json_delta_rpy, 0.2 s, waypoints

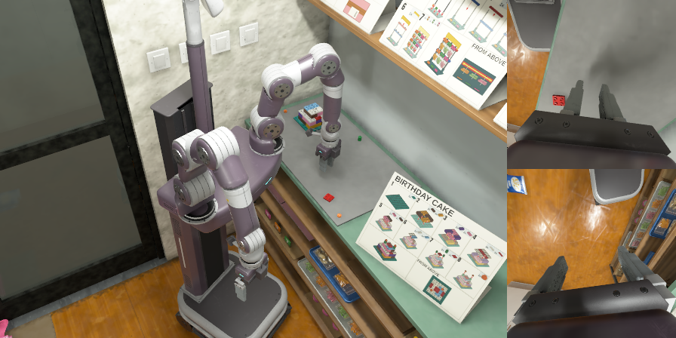R 326 -253 965, 0 0 -100, 0 100 0, 94. L 211 383 898, 0 1 -100, 16 99 1, 31. Base. Camera 821 -866 2231, -44 56 -70, 80 60 -2

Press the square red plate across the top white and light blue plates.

{"right": {"rotation": {"roll": 0.1, "pitch": 0.0, "yaw": 0.0}}, "left": {"position": {"x": 60.4, "y": -79.7, "z": -15.0}, "rotation": {"roll": -0.3, "pitch": -0.3, "yaw": 0.4}}, "base": {"forward": 0.6, "left": -0.3, "turn_left": 0.0}}
